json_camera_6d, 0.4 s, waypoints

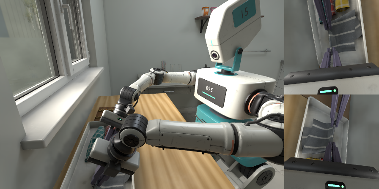R -149 234 570, -37 91 -21, -88 -41 -25, 3. L -141 271 478, -48 73 49, 88 42 24, 9. Base. Camera 485, -1 -94 -34
{"right": {"position": [-0.149, 0.234, 0.570], "rotation": [0.310, -0.094, -0.946, -0.876, -0.415, -0.246], "gripper": 0.003}, "left": {"position": [-0.141, 0.271, 0.478], "rotation": [0.031, -0.546, 0.837, 0.876, 0.418, 0.240], "gripper": 0.009}, "base": [0.000, 0.000, 0.000]}

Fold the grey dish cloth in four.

{"right": {"position": [-0.169, 0.246, 0.571], "rotation": [0.318, -0.086, -0.944, -0.861, -0.444, -0.250], "gripper": 0.001}, "left": {"position": [-0.160, 0.283, 0.478], "rotation": [0.035, -0.544, 0.839, 0.862, 0.442, 0.251], "gripper": 0.006}, "base": [0.000, 0.000, 0.000]}
